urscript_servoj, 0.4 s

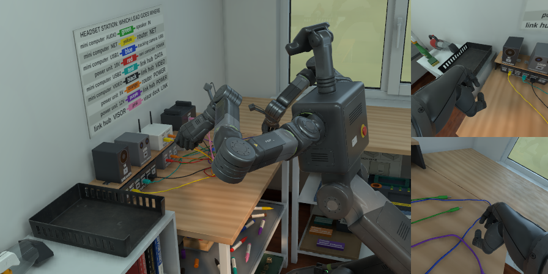R joints 111 56 -127 130 -135 91 -22, 443 -305 40, 28 9 -96, 33 -95 0, 7, tips 18 31 107, 18 63 108, 6 43 74, -10 40 66, -21 39 59. L joints 139 81 -102 140 -108 100 -61, 400 335 268, 35 -22 -91, -53 -85 0, 7, tips 17 -31 107, 18 -62 108, 6 -43 74, -10 -40 66, -22 -39 60. Torso joints 191. Base. Camera -467 1540 907, 51 -77 -38, -84 -53 -6
servoj([1.9335, 0.9798, -2.2121, 2.2629, -2.3534, 1.5800, -0.3860]) # right
rq_move(236) # right
set_thumb([0.018, 0.031, 0.107]) # right
set_index([0.018, 0.063, 0.108]) # right
set_middle([0.006, 0.043, 0.074]) # right
set_ring([-0.010, 0.040, 0.066]) # right
set_little([-0.021, 0.039, 0.059]) # right
servoj([2.4225, 1.4175, -1.7765, 2.4481, -1.8909, 1.7454, -1.0696]) # left
rq_move(238) # left
set_thumb([0.017, -0.031, 0.107]) # left
set_index([0.018, -0.062, 0.108]) # left
set_middle([0.006, -0.043, 0.074]) # left
set_ring([-0.010, -0.040, 0.066]) # left
set_little([-0.022, -0.039, 0.060]) # left
set_torso([0.191])
set_base([0.000, 0.000, 0.0000])

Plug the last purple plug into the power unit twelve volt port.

servoj([1.9455, 1.1084, -2.2079, 2.3087, -2.4823, 1.4098, -0.7213]) # right
rq_move(237) # right
set_middle([0.005, 0.044, 0.074]) # right
set_little([-0.021, 0.039, 0.060]) # right
set_index([0.017, -0.063, 0.107]) # left
set_middle([0.006, -0.044, 0.074]) # left
set_ring([-0.010, -0.040, 0.067]) # left
set_base([0.000, 0.000, -0.0002])
